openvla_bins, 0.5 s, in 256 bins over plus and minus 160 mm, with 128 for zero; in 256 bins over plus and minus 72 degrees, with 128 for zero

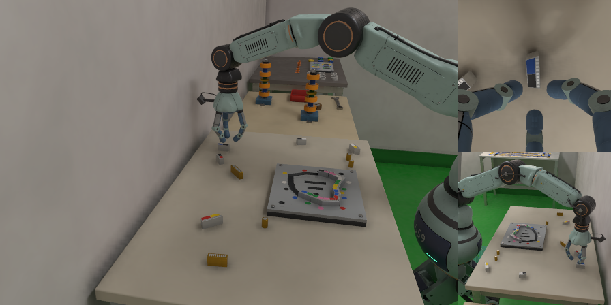R -2 -51 1199, 1 92 40, 75 -27 61, 29, tips 0 -22 147, 20 11 147, -20 11 146. Base. Camera 484, 0 -92 -40

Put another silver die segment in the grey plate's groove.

122 140 134 127 124 127 52 128 128 128 128 128 128 128 128 128 128 128 128
